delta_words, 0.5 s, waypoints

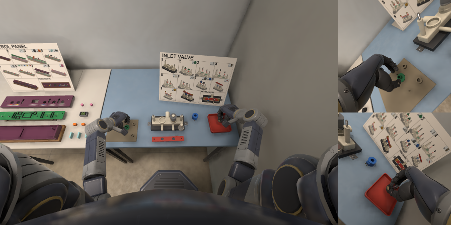R 294 732 352, 0 100 0, -30 0 95, 5, tips 16 34 124, 24 55 125, 6 54 125, -10 43 56, -22 42 51. L -252 767 328, 0 100 0, -28 0 -96, 27, tips 15 -26 124, 23 -68 126, 6 -68 125, -10 -40 66, -21 -40 60. Base. Head 0 62. Camera 817, 0 88 47, 100 0 0

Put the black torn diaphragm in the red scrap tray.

R down 29 near 1 tipaway 0 close 5t500510497i499495498m499494497r500500500l500500500 L right 0t500500500i500501500m500500500r500500500l500500500 B500500500 E499500
